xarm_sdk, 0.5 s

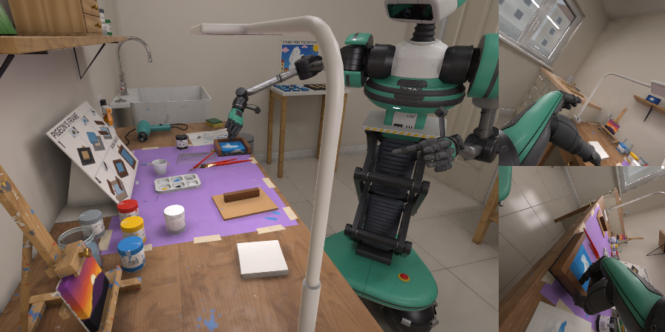R 172 -702 785, 35 -35 -87, 72 70 1, 8, tips 15 31 124, 16 64 125, 7 43 66, -9 40 59, -21 38 54. L 475 43 962, 65 -75 -12, -74 -58 -35, 96, tips 15 12 123, 21 -106 124, 4 -106 125, -13 -107 122, -28 -104 102. Base. Camera 1264 32 1223, -79 -46 -41, -50 87 1
right.set_servo_cartesian([172.4, -701.5, 785.1, 179.1, 29.7, 133.8])
right.set_gripper_position(67)
right.move_thumb(14.7, 31.3, 123.9)
right.move_index(15.6, 64.4, 124.8)
right.move_middle(6.7, 43.5, 66.5)
right.move_ring(-9.5, 39.9, 58.6)
right.move_little(-20.6, 38.0, 54.3)
left.set_servo_cartesian([474.8, 43.4, 962.4, -108.9, -68.1, -121.7])
left.set_gripper_position(850)
left.move_thumb(15.1, 12.0, 123.1)
left.move_index(21.1, -105.6, 124.2)
left.move_middle(4.0, -106.2, 125.3)
left.move_ring(-12.6, -106.9, 121.5)
left.move_little(-28.1, -104.4, 102.2)
base.move(0.0, 0.0, 0.0)

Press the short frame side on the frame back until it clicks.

right.set_servo_cartesian([159.5, -712.1, 796.1, 179.1, 29.7, 133.8])
right.set_gripper_position(87)
right.move_thumb(14.7, 29.3, 123.9)
right.move_index(14.6, 64.0, 124.9)
right.move_middle(6.7, 44.0, 69.6)
right.move_ring(-9.5, 39.9, 60.6)
right.move_little(-20.7, 38.0, 56.4)
left.set_servo_cartesian([475.0, 43.4, 962.3, -108.9, -68.1, -121.6])
base.move(0.0, -0.2, 0.0)
